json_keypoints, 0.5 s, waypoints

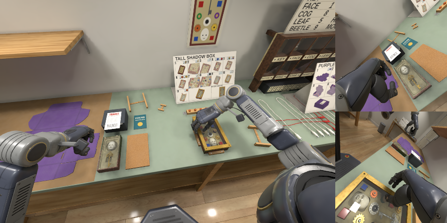R 461 -249 61, -4 6 -100, -3 100 7, 29, tips 15 31 125, 22 78 127, 4 73 126, -9 32 68, -20 34 62. L 408 250 143, 0 0 -100, -99 15 0, 9, tips 18 -30 107, 18 -64 108, 7 -44 74, -10 -40 66, -22 -39 59. Base. Camera 111 -13 618, 67 -11 -74, -17 -99 0
{"right": {"points": [466.0, -256.8, 181.0, 462.3, -273.6, 59.7, 460.6, -224.5, 62.9], "thumb": [15.4, 30.9, 124.5], "index": [21.6, 77.7, 126.7], "middle": [3.9, 72.6, 125.7], "ring": [-9.3, 32.3, 68.0], "little": [-19.7, 34.0, 61.8]}, "left": {"points": [408.6, 249.7, 263.3, 394.1, 252.2, 143.3, 422.6, 247.9, 143.3], "thumb": [17.7, -29.9, 106.6], "index": [18.2, -63.7, 107.6], "middle": [6.6, -43.6, 73.6], "ring": [-10.2, -40.2, 65.9], "little": [-21.7, -39.1, 59.4]}, "base": [0.0, 0.0, 0.000]}

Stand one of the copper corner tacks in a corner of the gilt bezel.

{"right": {"points": [466.0, -256.9, 204.3, 462.3, -273.0, 83.0, 460.6, -225.2, 86.2], "thumb": [15.3, 31.4, 123.9], "index": [20.6, 75.7, 125.4], "middle": [4.0, 73.2, 125.3], "ring": [-9.4, 32.0, 68.0], "little": [-18.9, 34.0, 62.2]}, "left": {"points": [408.8, 249.7, 263.2, 394.3, 252.1, 143.3, 422.8, 247.8, 143.2], "thumb": [17.7, -30.0, 106.6], "middle": [6.6, -43.6, 73.5], "ring": [-10.3, -40.2, 65.9], "little": [-21.5, -39.1, 59.4]}}
